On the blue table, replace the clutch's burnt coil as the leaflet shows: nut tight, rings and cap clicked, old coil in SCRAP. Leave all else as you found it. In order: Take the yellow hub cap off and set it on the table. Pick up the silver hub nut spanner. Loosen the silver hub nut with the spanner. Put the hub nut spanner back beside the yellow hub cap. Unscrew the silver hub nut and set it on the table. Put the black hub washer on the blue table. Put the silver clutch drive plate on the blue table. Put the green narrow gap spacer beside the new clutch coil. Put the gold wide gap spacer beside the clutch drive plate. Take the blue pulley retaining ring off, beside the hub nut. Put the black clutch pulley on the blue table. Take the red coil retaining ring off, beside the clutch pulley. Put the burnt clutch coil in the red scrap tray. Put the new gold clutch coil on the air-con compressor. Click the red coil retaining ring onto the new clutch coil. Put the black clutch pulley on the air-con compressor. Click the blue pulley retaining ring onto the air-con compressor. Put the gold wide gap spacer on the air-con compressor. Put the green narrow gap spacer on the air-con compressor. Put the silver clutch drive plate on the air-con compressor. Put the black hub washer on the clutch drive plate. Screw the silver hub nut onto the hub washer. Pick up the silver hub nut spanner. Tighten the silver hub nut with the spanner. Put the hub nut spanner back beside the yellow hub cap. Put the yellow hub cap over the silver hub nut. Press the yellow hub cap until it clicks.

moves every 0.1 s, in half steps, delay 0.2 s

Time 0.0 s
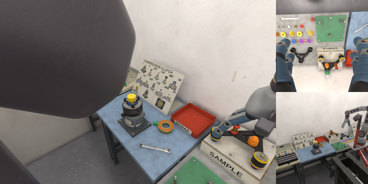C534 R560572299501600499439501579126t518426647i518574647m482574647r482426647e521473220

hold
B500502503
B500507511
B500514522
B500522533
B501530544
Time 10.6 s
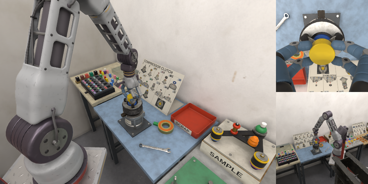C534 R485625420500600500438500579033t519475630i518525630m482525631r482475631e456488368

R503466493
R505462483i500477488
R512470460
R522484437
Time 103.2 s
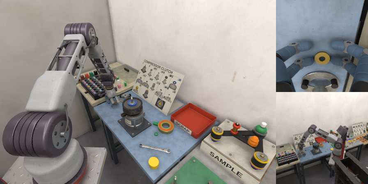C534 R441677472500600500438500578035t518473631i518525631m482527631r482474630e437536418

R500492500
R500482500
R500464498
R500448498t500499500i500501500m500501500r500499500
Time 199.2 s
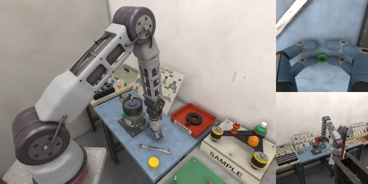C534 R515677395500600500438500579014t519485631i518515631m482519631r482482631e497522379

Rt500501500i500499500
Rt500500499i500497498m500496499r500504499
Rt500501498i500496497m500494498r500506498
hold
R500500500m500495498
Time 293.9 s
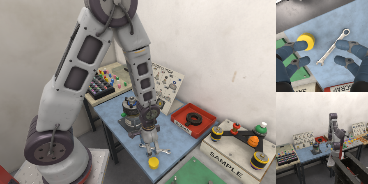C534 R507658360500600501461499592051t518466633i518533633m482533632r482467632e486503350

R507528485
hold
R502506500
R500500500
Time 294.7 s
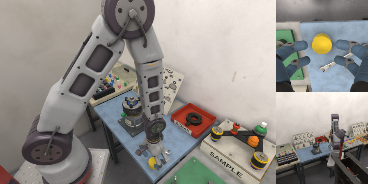C534 R511665351500600500438500579051t518466633i518533633m482533632r482467632e495508346

R502526500
R502536500
R502540498
R500532498
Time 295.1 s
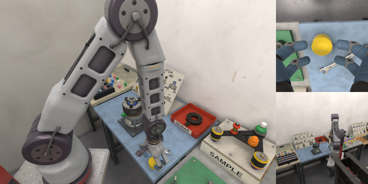C534 R511667351500600500438500579051t518466633i518533633m482533632r482467632e497510347

R500522500t500503498i500498498m500498498r500502498
R500512500t500506498i500495498m500495498r500505498
R500508500
R500502500i500496500m500496500r500505500
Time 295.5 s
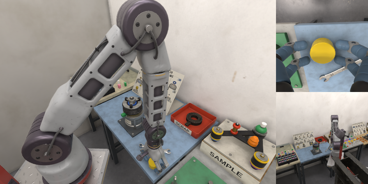C534 R511674351500600500438500579049t518467632i518533632m482533632r482467632e503516348

Rt500502500i500495500m500495500r500505500
Rt500505500i500495500m500495500r500505500
Ri500495500m500495500r500505500
Rt500499500i500499500m500499500r500501500
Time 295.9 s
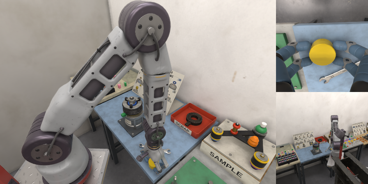C534 R511675351500600500438500579039t518472631i518527631m482527631r482473631e504517348

Rt500501499i500495498m500495498r500504498
Rt500504497i500491495m500491496r500508496
Rt500504498i500492497m500492497r500508497
Rm500493497
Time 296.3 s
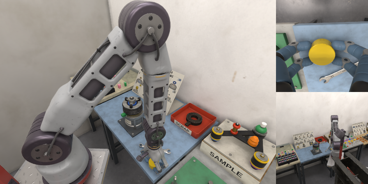C534 R511675351500600500438500579036t518473631i518525631m482525631r482475631e504517348

hold
hold
R500492500
R500482500
R500464500
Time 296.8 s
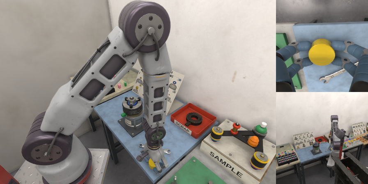C534 R511675351500600500438500579035t518474630i518525631m482525630r482475631e504517348

R500446502
R496424509
R492410519
R485406536
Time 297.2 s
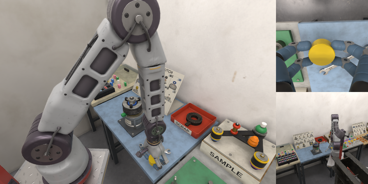C534 R511666351500600500438500579035t518474630i518525631m482525630r482475631e498511347

R479408555t500505498i500492497m500492497r500509496
R474414568i500490496m500491496r500510496
R473420574t500506498i500489496m500490496r500511496
R471422576502500502500
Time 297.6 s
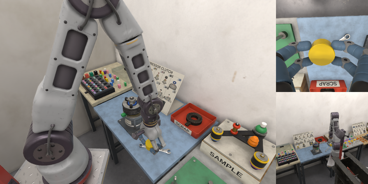C534 R508646360501600499438501579035t518474630i518525631m482525630r482475631e477496346

R471422578r500511495
R470424580t500506497
R470430582
R469438588
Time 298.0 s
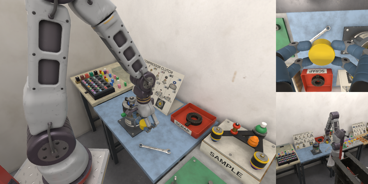C534 R502629376500600500438501579035t518474631i518525631m482525630r482475631e459489346

R466450593
R464466599
R464478601
R464490601
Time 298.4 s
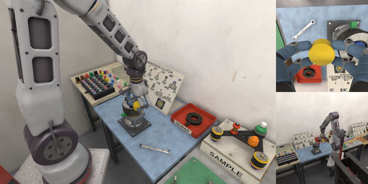C534 R495617395501600499438501579035t519474630i518525631m482525630r482475630e449487346

R466498593
R474514572
R482522551
R493528527t500503499i500493497m500493498r500508497
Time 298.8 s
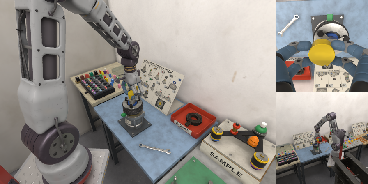C534 R487616415500600499438501579035t519474630i518525631m482525630r482475630e448489355

R496528509
R500520500
hold
hold
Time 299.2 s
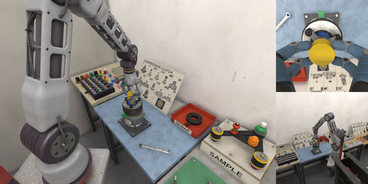C534 R485621420500600500438500579035t519474630i518525631m482525631r482475631e450491362

hold
R500504500
R498508500
R498514500
R500516500
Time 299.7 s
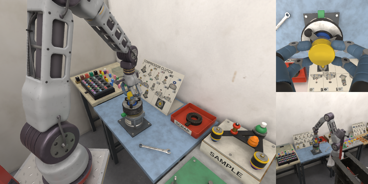C534 R485622420500600500438500579035t519474630i518525631m482525631r482475631e451492362

R500516502
R500512500
R500506500
hold
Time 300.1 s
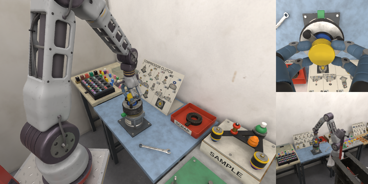C534 R485625420500600500438500579035t519474630i518525631m482525631r482475631e452493364

Rt500504498i500492496m500492496r500509496
Rt500505498i500490496m500491496r500510496
Rt500504498i500492497m500493497r500508497
R500500500t500501499i500497499m500497499r500503499
Rt500499500i500501500m500501500r500500501
Rr500499500
Rt500499500i500502500m500501500r500499500
Rt500498500m500501500r500499500
Rt500497500i500503500m500504500r500497500
Rt500494503i500507502m500509502r500492502
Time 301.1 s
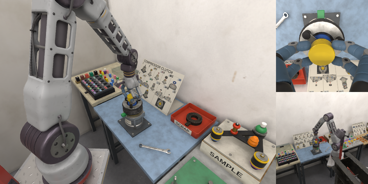C534 R485626420500600500438500579037t519473630i518526631m482526630r482473631e452493365

Rm500507502r500493502
Rt500497502
R500498500r500499500
R500488500
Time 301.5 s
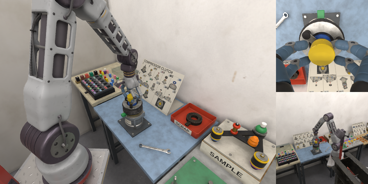C534 R485626420500600500438500579049t519467633i518533632m482533632r482467632e452493365

R500480500
R500474498
R500476498t500502498i500498498m500498498r500502498
R500484500t500506498i500495498m500494498r500505498
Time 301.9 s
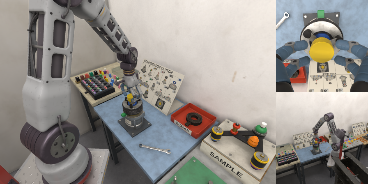C534 R485623420500600500438500579050t519466633i518533633m482534632r482467632e451492363

R500496500t500509498i500492498m500491498r500508499
R500502500t500510499i500490499m500490499r500510499
Rt500508500i500489500m500489500r500512500
R500502500t500508500i500488500m500489500r500512500
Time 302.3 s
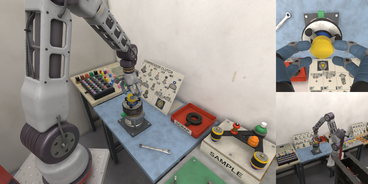C534 R485620420500600500438500579037t519474631i518527631m482527630r482472631e450491361

R500502500t500507500i500495500m500495500r500506500
R500506500t500506500i500495500m500495500r500504500
R500512500t500496499i500496499m500496499r500504499
R500514500t500503496i500485493m500485493r500515493
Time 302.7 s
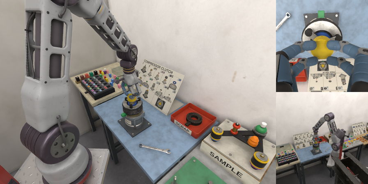C534 R485621420500600500438500579016t519484631i518517631m482517630r482484631e450491361

R500514500t499500500i500498500m500498500r500502500
R500516500t500500501i500500501m500500501r500500501
R500518500t500507499i500493497m500493497r500507497
R502524502t500513495i500484490m500484490r500516490
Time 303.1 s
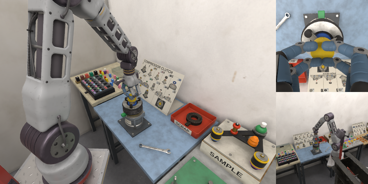C534 R485623420500600500438500579006t518486628i518508627m482508627r482492627e451492363

R500528502i500485491m500485491r500515491
Rt500505500i500494498m500490497r500509497
Rt500502502i500498500m500495500r500504500
Rt500500503i500501502m500498502r500501502
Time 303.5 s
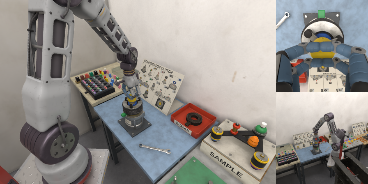C534 R485623420500600500438500579000t518491625i518503625m482506625r482494625e451492363

Rt500499504i500503503m500501503r500499503
Rt500498504i500504503m500502503r500498503
R500516502t500493506i500511507m500508507r500492507
R500504502t500482511i500523512m500521511r500479511
R500484500t500474512i500531513m500531513r500473511
R498466498t500473510i500531510m500531510r500470510
R496442497t500478505i500526505m500526505r500476505
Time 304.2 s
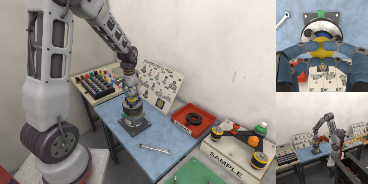C534 R485622420500600500438500579014t518483631i518514631m482514631r482485631e451492363

R493418495t500493501i500510501m500510501r500491502
R484414487t500501500i500501500m500501500r500499500
R475428481i500496500m500496500r500503500
R473450481
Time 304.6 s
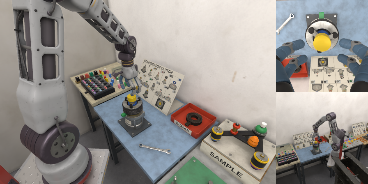C534 R484608419500600500439500579066t518459638i518541639m482542639r482459638e446488355

R479470484
R487486491500498502500
hold
hold
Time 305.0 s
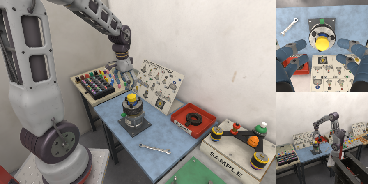C534 R479599416500600500438500579059t518462638i518538639m482538639r482462638e440485346

hold
hold
hold
hold
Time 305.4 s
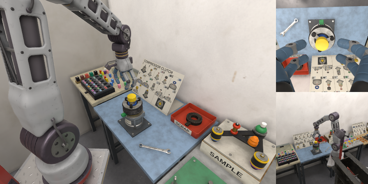C534 R479599416500600500438500578059t518462638i518538639m482538639r482462638e440485345

hold
hold
hold
hold
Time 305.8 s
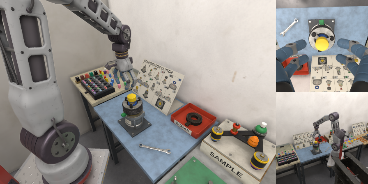C534 R479599416500600500438500578059t518462638i518538639m482538639r482462638e440485345

done
